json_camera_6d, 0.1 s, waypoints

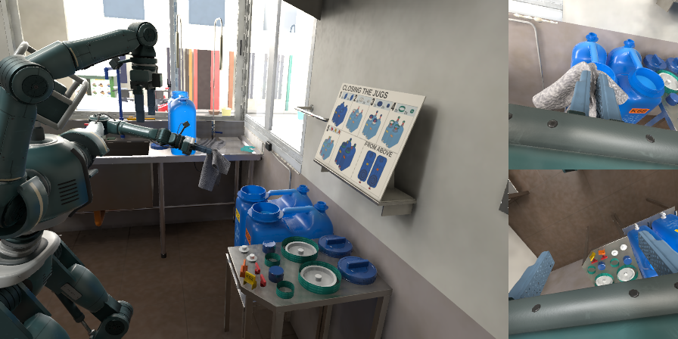R -305 -157 933, -6 95 32, -5 -32 95, 110. L -207 -85 1508, 93 29 21, 11 32 -94, 9. Base. Camera 1482, 6 -95 -32
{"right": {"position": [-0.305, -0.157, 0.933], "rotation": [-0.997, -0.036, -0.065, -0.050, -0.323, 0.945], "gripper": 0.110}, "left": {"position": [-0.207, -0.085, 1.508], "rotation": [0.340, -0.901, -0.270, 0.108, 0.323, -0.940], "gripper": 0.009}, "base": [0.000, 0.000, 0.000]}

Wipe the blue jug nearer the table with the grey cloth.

{"right": {"position": [-0.305, -0.157, 0.933], "rotation": [-0.997, -0.036, -0.065, -0.050, -0.322, 0.945], "gripper": 0.110}, "left": {"position": [-0.188, 0.007, 1.526], "rotation": [0.454, -0.864, -0.216, 0.170, 0.322, -0.932], "gripper": 0.005}, "base": [0.000, 0.000, 0.000]}
